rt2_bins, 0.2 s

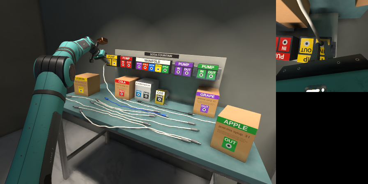R 1076 310 1059, 73 -31 -60, 18 95 -26, 13. Base. Camera 8 -289 1198, 91 27 -31, 30 -95 6

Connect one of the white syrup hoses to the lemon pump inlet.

0 128 128 128 128 128 128 255 128 128 128
